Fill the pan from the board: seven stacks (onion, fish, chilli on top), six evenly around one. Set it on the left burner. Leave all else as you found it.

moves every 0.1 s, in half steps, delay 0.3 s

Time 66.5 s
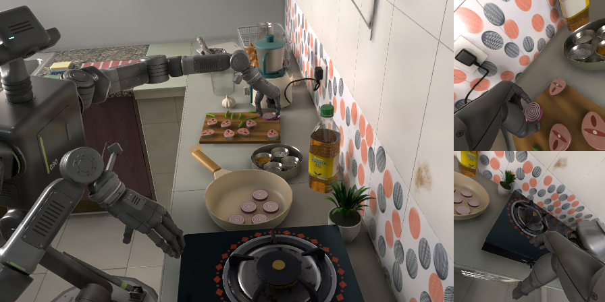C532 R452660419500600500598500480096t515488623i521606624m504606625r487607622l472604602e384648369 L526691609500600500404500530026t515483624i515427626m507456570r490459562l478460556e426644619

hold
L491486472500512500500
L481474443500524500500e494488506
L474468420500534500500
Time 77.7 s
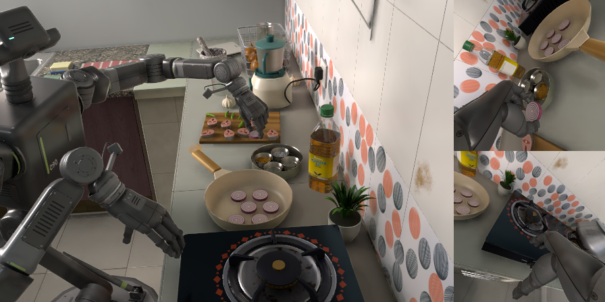C532 R452660419500600500598500480096t515488623i521606624m504606625r487607622l472604602e385648369 L511683563518598511447500585026t514482625i515426625m507456570r490460562l478461556e425644619

L460496392500530500500
L458498391499530502500
L458498391499530502500
L458502391498530499500e542512449
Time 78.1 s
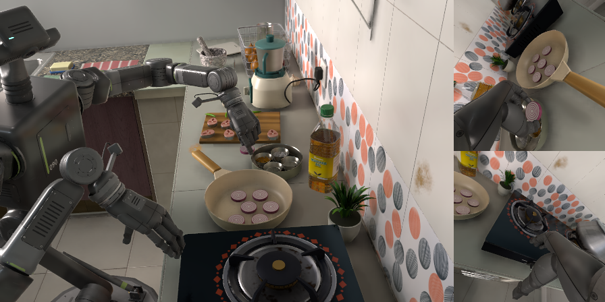C532 R452660419500600500598500480096t515488623i521606624m504606625r487607622l472604602e384648369 L503683540520598507466500594026t514482625i515426625m507456570r490460562l478461556e431645614

L460508392498530499500e542512444
L461520396500530500500
L462532399500528500500
L469552418500524500500
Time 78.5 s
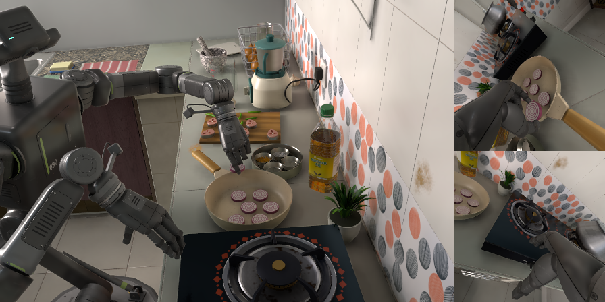C532 R452660419500600500598500480096t515488623i521606624m504606625r487607622l472604602e384648369 L495684517521598503487500599026t514482625i515426625m507456570r490460562l478461556e440649604

L475566437498520499500
L486560466498512499500
L493544489498506499500
L497520501
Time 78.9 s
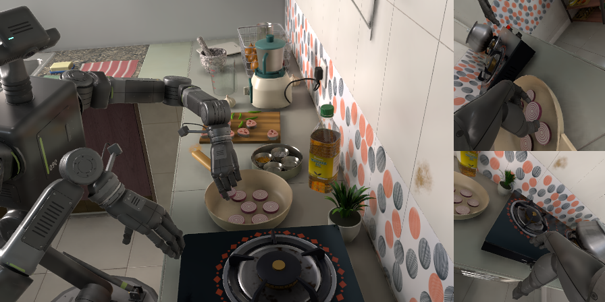C532 R452660419500600500598500480096t515488623i521606624m504606625r487607622l472604602e384648369 L488692498521598499507499600026t514482625i515426625m507456570r490460562l478461556e447654591

hold
L499498502
hold
hold
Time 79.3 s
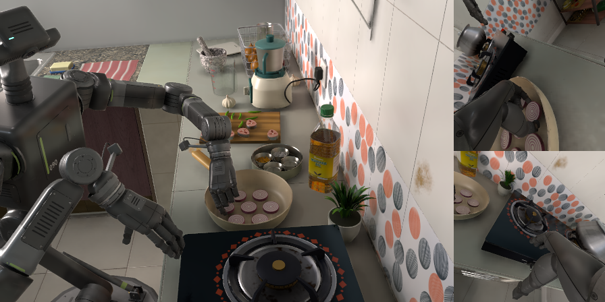C532 R452660419500600500598500480096t515488623i521606624m504606625r487607622l472604602e384648369 L487700494521598497511500599026t514482625i515426625m507456570r490460562l478461556e447659588

hold
L499498504
hold
L499498504
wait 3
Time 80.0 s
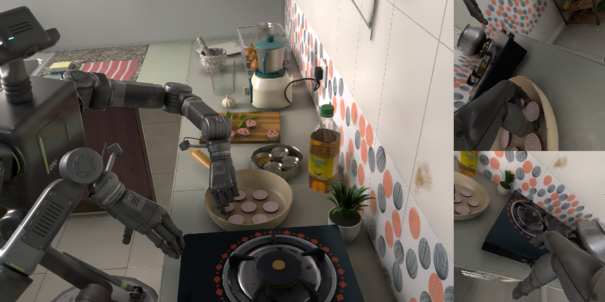C532 R452660419500600500598500480096t515488623i521606624m504606625r487607622l472604602e384648369 L487700495521598497511500599026t514482625i515426625m507456570r490460562l478461556e447659588

L499500502t500498500i500502500
L500502500t500501500i500501500
Li500499500
Lt500502500i500498500
Lt500502500i500497500
L497496501t500503500i500497500
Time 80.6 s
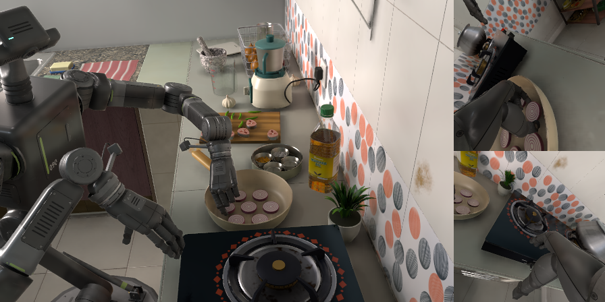C532 R452660419500600500598500480096t515488623i521606624m504606625r487607622l472604602e384648369 L487701495521598497511501599027t514483625i515426625m507456570r490460562l478461556e447659588

L499480504500498500500t500505500i500496500m500500502r500500501l500500501
L501460509500496500500t501503500i500496500m500500503r500500502l500500502
L509440524501484503500t501501500m500500503
L519432544501474503500r500500502l501500502e498460531
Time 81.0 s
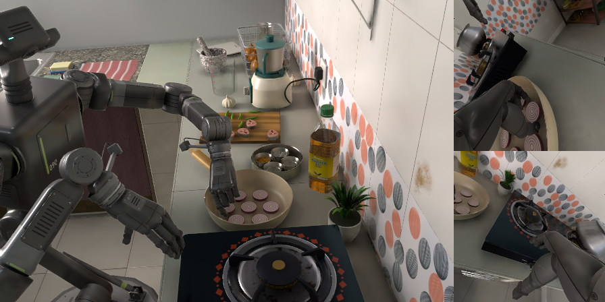C532 R452660419500600500598500480096t515488623i521606624m504606625r487607622l472604602e384648369 L487701495521598498511500599031t514486625i515423625m506456570r490460562l478461556e447659588

L526444560499466504500m500500501r500500502
L530460569499462504500
L531474572501460504500m500500501l500500501
L531482572501462504500
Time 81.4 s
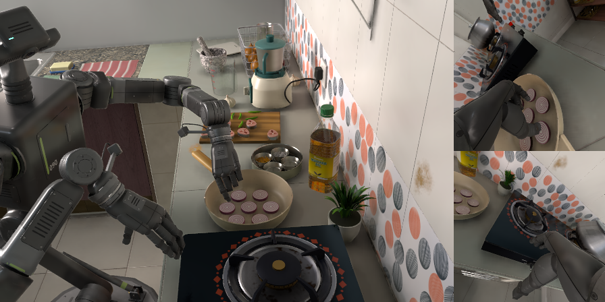C532 R452660419500600500598500480096t515488623i521606624m504606625r487607622l472604602e384648369 L490689501520598501498500600035t515487625i515420625m506457573r490460565l478461559e447654592

L531488572498462506500
L532492574499460504500
L532496574499460504500
L530498573499462504500
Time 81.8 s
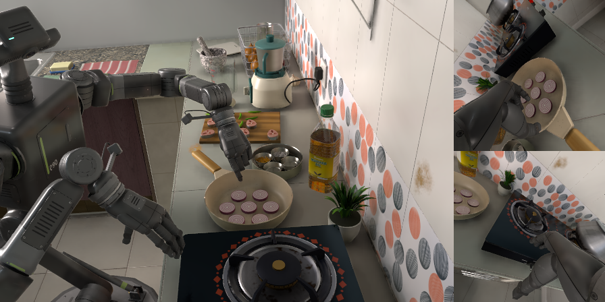C532 R452660419500600500598500480096t515488623i521606624m504606625r487607622l472604602e384648368 L496684516515599505470500595035t515487625i515419625m506457574r490460566l478461560e443650600

L532498574497462503500
L533498572497462503500
L533500572497462503500e480486523
L531502572497462503500
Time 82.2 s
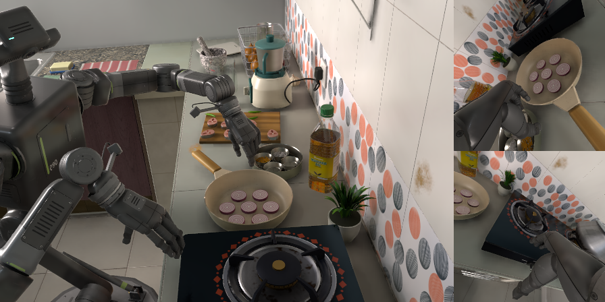C532 R452660419500600500598500480096t515488623i521606624m504606625r487607622l472604602e384648368 L503684531510599507444500583035t515487625i515419625m506457574r490460566l478461560e438648607

L532500574497462501500
L530500573497462501500
L532500574497460501500
L530500573497462503500
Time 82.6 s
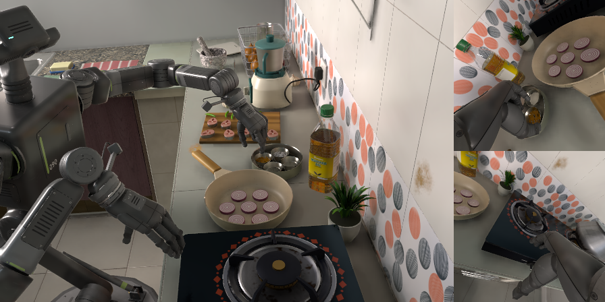C532 R452660419500600500598500480096t515488623i521606624m504606625r487607622l472604602e384647369 L509684545506600507426500567035t515487625i515419625m506457574r490460566l478461560e433646612

L530500573497462503500
L530500573496462501500
L530502573496460499500
L530504573496460501500
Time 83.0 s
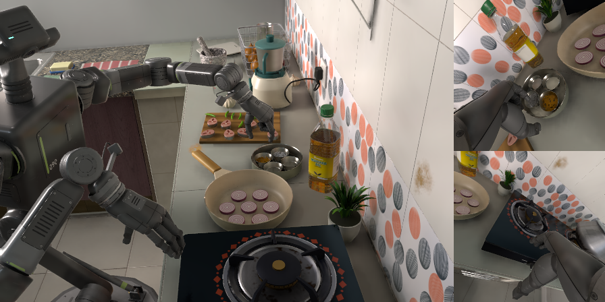C532 R452660419500600500598500480096t515488623i521606624m504606625r487607622l472604602e384647369 L517685562502600505409500541035t515487625i515419625m506457574r490460566l478461560e431645615

L531510572497462501500
L530518569498464499500
L522528554498470499500
L513532536498478499500e503504499
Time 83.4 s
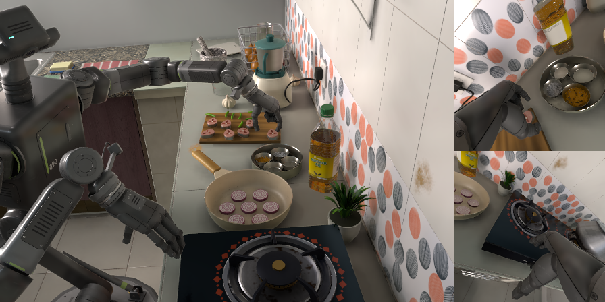C532 R452660419500600500598500480096t515488623i521606624m504606625r487607622l472604602e384647369 L523686575500600502401500517035t515487625i515419625m506457574r490460566l478461560e429645616

L505522516498488499500
hold
hold
hold
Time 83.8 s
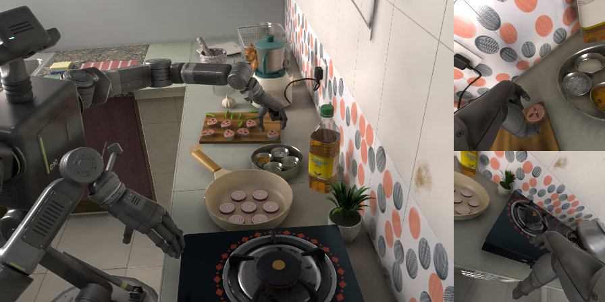C532 R452660419500600500598500480096t515488623i521606624m504606625r487607622l472604602e384648369 L528692587500600500400500496035t515487625i515419625m506457574r490460566l478461560e430646615

hold
hold
L499498497
L497498495
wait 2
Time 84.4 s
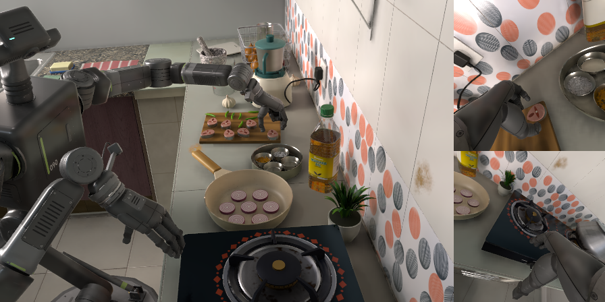C532 R452660419500600500598500480096t515488623i521606624m504606625r487607622l472604602e385648369 L528693588500600500400500493035t515487625i515419625m506457574r490460566l478461560e430646615

hold
L497506501t500495500i500505500
L497514501
L497520501i500505500
L499518497t500495500i500505500
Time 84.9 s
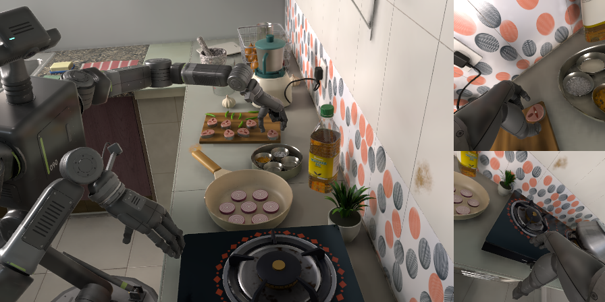C532 R452660419500600500598500480096t515488623i521606624m504606625r487607622l472604602e385648369 L528693587500600500400500494035t515487625i515419625m506457574r490460566l478461560e430646615

L499514497i500505500
L498510499t500495500i500505500
Lt500495500i500505500
Lt500499500i500501500
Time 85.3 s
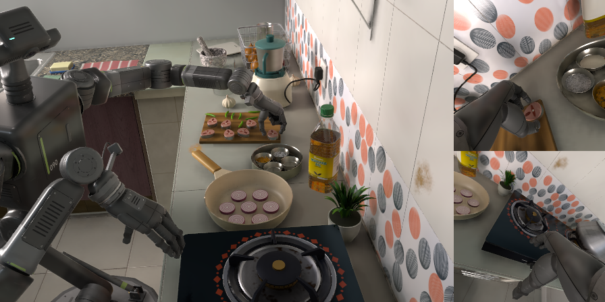C532 R452660419500600500598500480096t515488623i521606624m504606625r487607622l472604602e385648369 L528697587500600500400500493026t515482625i515426625m506457574r490460566l478461560e430648615

Lt500497499i501503499m500500499r500500499l501500499
L500498500m500500497r500500498l501500498
L498490499t500496499i500505499r500500497
L498480499m500500497l500500498
L498462499r500499498
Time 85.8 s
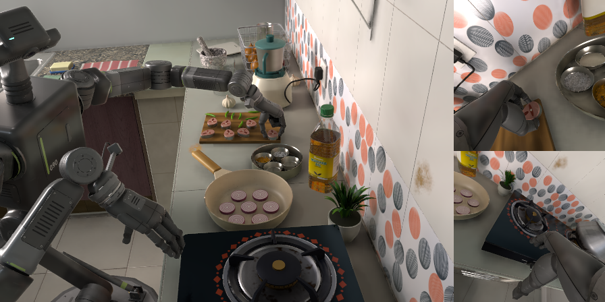C532 R452660419500600500598500480096t515488623i521606624m504606625r487607622l472604602e385648369 L528698587500600500400500494021t515479625i515429625m507457574r490460566l479461559e430648615

L498450499l500499499
L498460499
hold
hold
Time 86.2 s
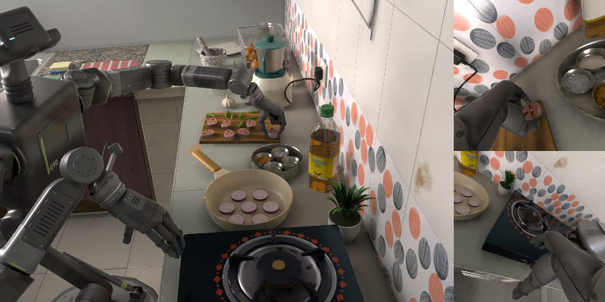C532 R452660419500600500598500480096t515488623i521606624m504606625r487607622l472604602e385648369 L528695587500600500400500494021t515478624i515430625m507456570r490460563l479461557e430647615

hold
L491486470
L482474439500502500500
L476470410501504498500
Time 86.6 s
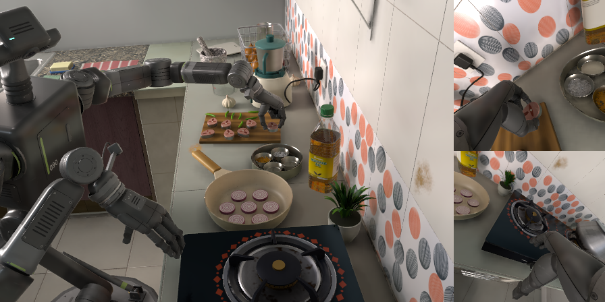C532 R452660419500600500598500480096t515488623i521606624m504606625r487607622l472604602e385648369 L528690587500600500400500494021t515478624i515430625m507456570r490459562l479460556e430646615

L470474399e521498482
L469480391500504500500e527498475
L470484389
L469490391500504500500
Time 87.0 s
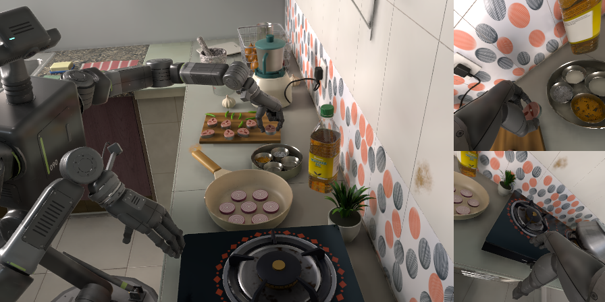C532 R452660419500600500598500480096t515488623i521606624m504606625r487607622l472604602e385648369 L525686574501600500400501495021t515478624i515430625m507456570r490459562l479460556e432646614

L469494391500506500500
L469494392
L471494391499504502500
L470496389499504502500e541506440
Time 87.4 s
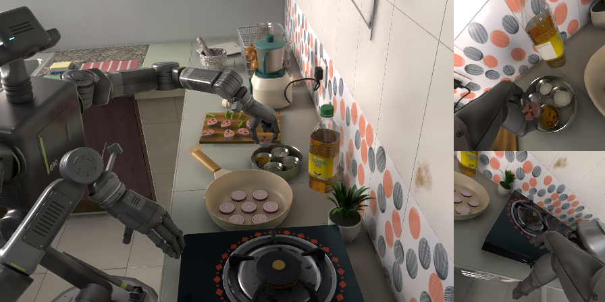C532 R452660419500600500598500480096t515488623i521606624m504606625r487607622l472604602e385648369 L518684551501600500400501498021t515478624i515430625m507456570r490459562l479460556e438647608

L469498391500504500500e541504436
L469500392500504500500e536508432
L469506391500506500500e534512425
L471516393e531514422
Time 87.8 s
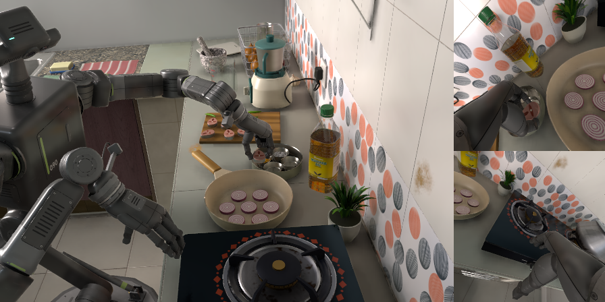C532 R452660419500600500598500480096t515488623i521606624m504606625r487607622l472604602e385648369 L513683528500600500400500501021t515478624i515430625m507457570r490459562l479460556e446649597

L471526397500504500500
L476542414500504500500
L481556432
L487554462498502499500
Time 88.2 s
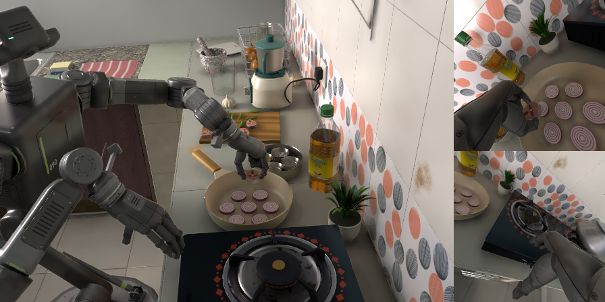C532 R452660419500600500598500480096t515488623i521606624m504606625r487607622l472604602e384647369 L507685508500600500400500503021t515478624i515430625m507457570r490459562l479460556e453651582

L494538487
L497520501
hold
hold
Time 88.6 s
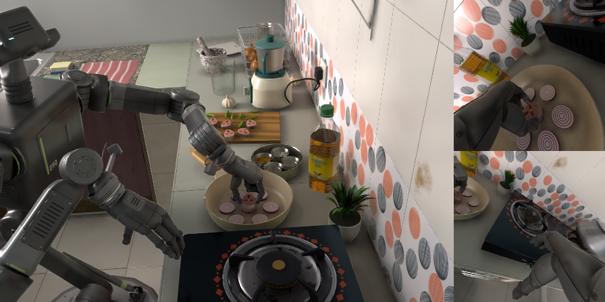C532 R452660419500600500598500480096t515488623i521606624m504606625r487607622l472604602e384648369 L503696493500600500400500506020t515478624i515430625m507457570r490459562l479460556e454657570

hold
hold
hold
L500496506
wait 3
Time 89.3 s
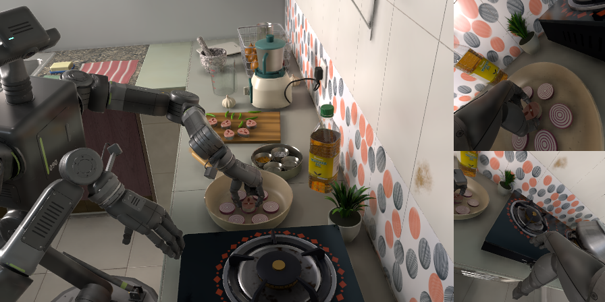C532 R452660419500600500598500480096t515488623i521606624m504606625r487607622l472604602e384648368 L503698493500600500400500506020t515478624i515430625m507457570r490459562l479460556e454659571

L497500501t500498500i500502500
L497502501t499500500i500501500
Lt500501500i500499500
Lt500502500i500498500
Lt500502500i500497500
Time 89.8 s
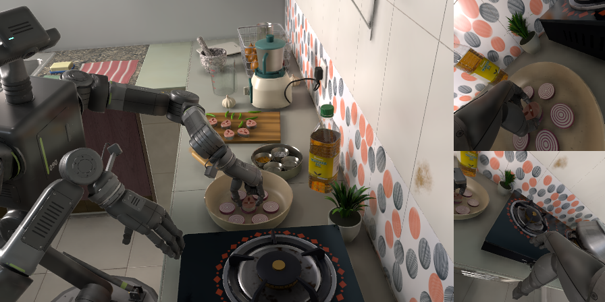C532 R452660419500600500598500480096t515488623i521606624m504606625r487607622l472604602e384648368 L503698494500600500400500506021t515478624i515430625m507457570r490459562l479460556e454659571

L499496502t500503500i500497500
L499480504t500505500i500494500m500500502r500500501l500500501
L499462510500498500500m500500503r500500502l500500502
L501444534500496500500i500496500l500501502e505470523
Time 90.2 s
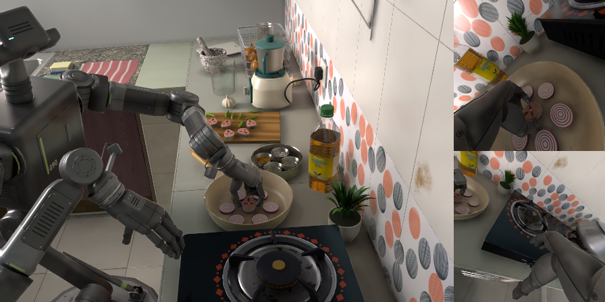C532 R452660419500600500598500480096t515488623i521606624m504606625r487607622l472604602e384648368 L503699494500600500400500506024t515481624i515427625m507457570r490459562l479460556e454659571

L502438562500492500500m500500502r500500502l500500501e499464546
L504446588500490500500l500500501
L503464604500488500500r500501501l501500501
L505480611500488500500r500501501
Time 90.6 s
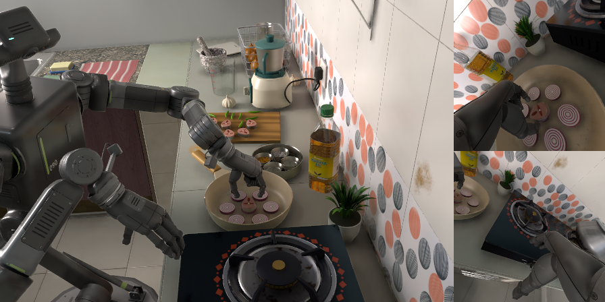C532 R452660419500600500598500480096t515488623i521606624m504606625r487607622l472604602e384648368 L504691498500600500400500504031t515485624i514421625m507457573r490459564l478460558e454656573

L506488614500488500500
L505494611500488500500e459486577
L505496609502488501500e456484574
L505498609502488501500e451486570
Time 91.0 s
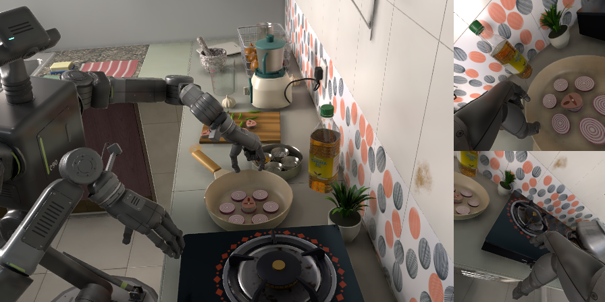C532 R452660419500600500598500480096t515488623i521606624m504606625r487607622l472604602e384648368 L505684519501600500400501495032t515485624i514421625m507457574r490460566l479461559e450652588

L505500611500488500500e449486565
L504502613500488500500e448484561
L505502611500488500500e447482556
L505500611500488500500
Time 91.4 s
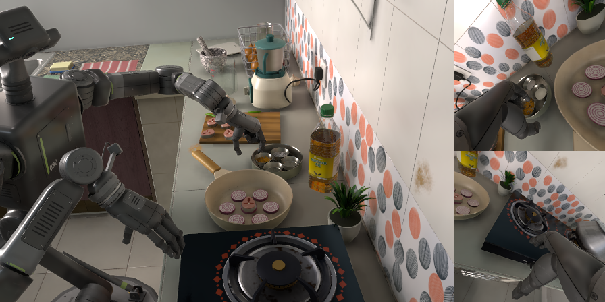C532 R452660419500600500598500480096t515488623i521606624m504606625r487607622l472604602e384648368 L506684542500600500401500487032t515485624i514421625m507457574r490460566l479461559e441649604

L504502609500488500500
L505500609500488500500
L505500609500488500500
L505502609500488500500
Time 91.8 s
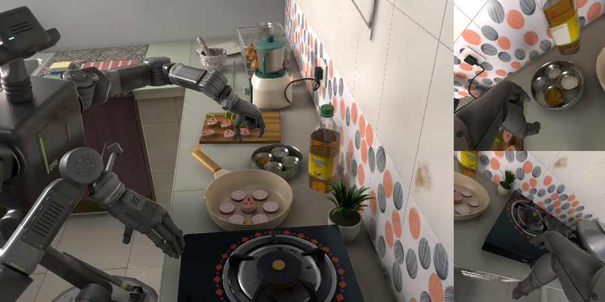C532 R452660419500600500598500480096t515488623i521606624m504606625r487607622l472604602e384648369 L507684563500600500402500479032t515485624i514421625m507457574r490460566l479461559e429645616

L504506609500488500500
L504512609500488500500
L504518602501488498500
L502530575501490498500
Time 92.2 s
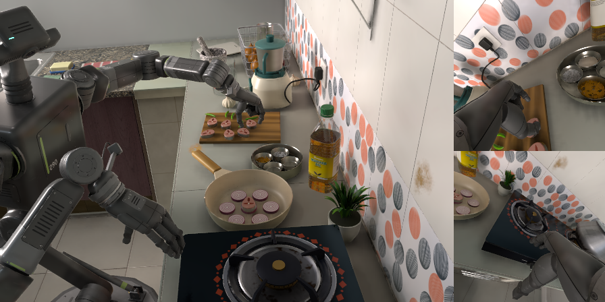C532 R452660419500600500598500480096t515488623i521606624m504606625r487607622l472604602e384648369 L509685585500600500404500471032t515485624i514421625m507457574r490460566l479461559e420642623

L501536547
L500526519502498501500
L498508506
hold
